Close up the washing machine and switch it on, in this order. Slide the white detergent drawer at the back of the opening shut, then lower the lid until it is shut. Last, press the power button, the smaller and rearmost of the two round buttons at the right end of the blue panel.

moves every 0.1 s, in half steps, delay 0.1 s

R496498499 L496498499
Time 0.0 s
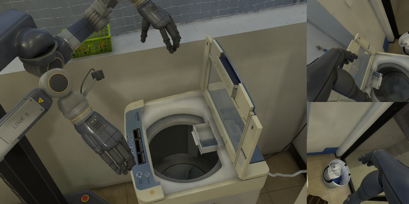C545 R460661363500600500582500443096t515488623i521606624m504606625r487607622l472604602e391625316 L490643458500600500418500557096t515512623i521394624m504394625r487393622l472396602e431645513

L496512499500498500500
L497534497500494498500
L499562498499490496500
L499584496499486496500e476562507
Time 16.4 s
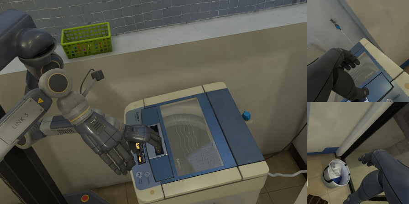C545 R460661363500600500582500443096t515488623i521606624m504606625r487607622l472604602e392625316 L476728411529596501404529499060t514491625i521416625m504415625r488415622l473413609e363711425

hold
hold
hold
hold
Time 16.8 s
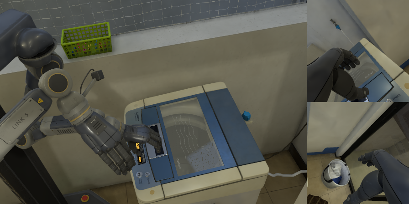C545 R460661363500600500582500443096t515488623i521606624m504606625r487607622l472604602e392625316 L476728411529596501404529499060t514491625i521416625m504415625r488415622l473413609e363711425

done
